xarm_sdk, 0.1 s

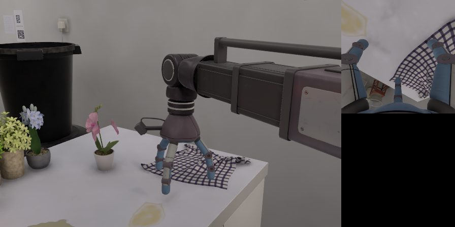R 623 214 1008, -5 4 -100, 84 -54 -6, 137, tips 0 -77 146, 66 38 147, -66 38 147. Camera -77 369 1367, 94 -18 -28, -19 -98 0
arm.set_servo_cartesian([622.8, 213.6, 1008.5, -176.5, -0.2, 57.0])
arm.set_gripper_position(822)
arm.move_thumb(0.0, -77.2, 146.3)
arm.move_index(66.4, 38.1, 147.0)
arm.move_middle(-66.2, 37.9, 147.1)

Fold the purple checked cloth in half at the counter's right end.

arm.set_servo_cartesian([622.3, 212.8, 1003.4, -176.5, -0.2, 57.0])
arm.set_gripper_position(824)
arm.move_thumb(0.0, -76.4, 147.1)
arm.move_index(66.8, 38.2, 146.9)
arm.move_middle(-66.5, 38.1, 147.0)
